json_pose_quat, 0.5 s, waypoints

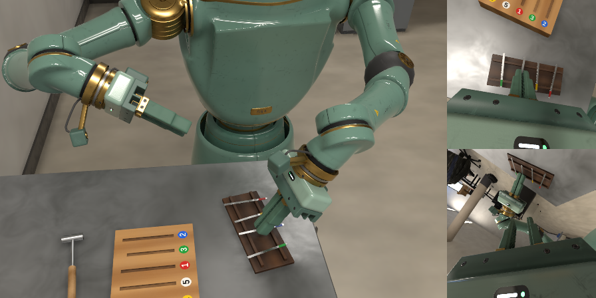R 566 -259 979, 31 84 -45, -72 -11 -69, 24. L 666 -141 830, 3 -55 -84, -100 -8 2, 3. Camera 1156 -315 1417, -76 16 -63, 21 98 0
{"right": {"position": [0.566, -0.259, 0.979], "rotation": [0.516, -0.738, 0.426, 0.088], "gripper": 0.024}, "left": {"position": [0.666, -0.141, 0.830], "rotation": [0.200, 0.706, -0.648, 0.204], "gripper": 0.003}}

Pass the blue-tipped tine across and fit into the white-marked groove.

{"right": {"position": [0.574, -0.251, 0.958], "rotation": [0.570, -0.722, 0.392, 0.008]}, "left": {"position": [0.662, -0.143, 0.869], "rotation": [0.383, 0.781, -0.458, 0.183], "gripper": 0.000}}
